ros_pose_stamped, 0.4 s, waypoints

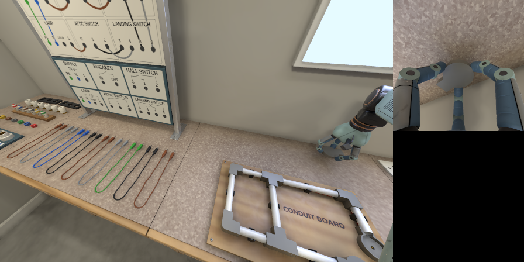R 542 -279 54, 10 -4 -99, 93 37 8, 50, tips 0 -33 146, 28 16 146, -28 16 146. Base. Camera 87 224 483, 75 12 -65, 16 -99 0
pose: {position: {x: 0.5418, y: -0.2793, z: 0.0540}, orientation: {x: 0.563, y: 0.825, z: 0.011, w: 0.056}}
gripper: {position: 0.0495}
thumb: {thumb_x: 0.0000, thumb_y: -0.0331, thumb_z: 0.1458}
index: {index_x: 0.0283, index_y: 0.0161, index_z: 0.1461}
middle: {middle_x: -0.0284, middle_y: 0.0161, middle_z: 0.1458}
base: {forward: 0.0000, left: 0.0000, turn_left: 0.000}

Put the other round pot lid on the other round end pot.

pose: {position: {x: 0.4281, y: -0.2710, z: 0.0660}, orientation: {x: 0.291, y: 0.956, z: -0.004, w: 0.035}}
gripper: {position: 0.0347}
thumb: {thumb_x: 0.0000, thumb_y: -0.0245, thumb_z: 0.1434}
index: {index_x: 0.0172, index_y: 0.0099, index_z: 0.1424}
middle: {middle_x: -0.0177, middle_y: 0.0098, middle_z: 0.1426}
base: {forward: -0.0001, left: 0.0000, turn_left: 0.000}
